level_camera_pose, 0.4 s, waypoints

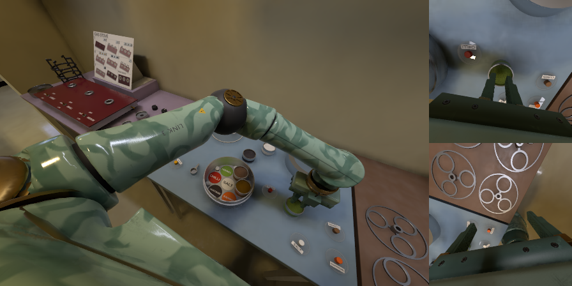R 487 379 -36, 0 100 -1, 9 -1 -100, 110. L 281 490 186, -1 100 0, 87 2 -50, 21. Base. Camera 557, 0 73 68, 100 0 0
R622595241500600499509499400110 L570623297499600500587502450021 B500500500

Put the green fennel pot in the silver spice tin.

L570625296499600501587501450021
